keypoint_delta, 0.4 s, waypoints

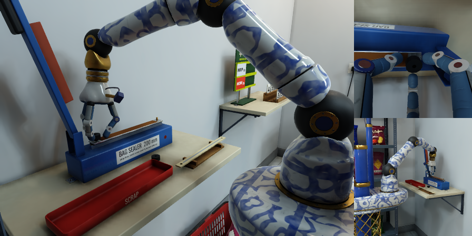R -238 232 632, -10 99 -13, -89 -15 -43, 37, tips 0 -27 146, 23 13 146, -24 14 146. Base. Camera 1194, 0 29 96, 100 1 0

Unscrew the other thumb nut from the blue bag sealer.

R500500500498494456502505542t500500500i500500500m500500500 B500500500
